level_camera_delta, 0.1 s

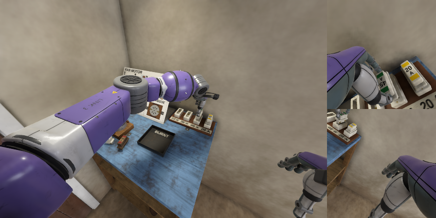R 312 305 113, 0 100 0, 52 0 85, 96, tips 15 -12 123, 21 106 124, 4 106 125, -13 107 122. L 215 376 525, 0 100 0, -51 0 -86, 33, tips 15 -14 125, 16 -78 125, 6 -45 63, -10 -43 55. Base. Head 31 35. Camera 1288, 0 57 82, 100 0 0

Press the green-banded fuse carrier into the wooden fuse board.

R500500500 L499500501500500500485t502474495i503526494m500501501r500501501 B500500500
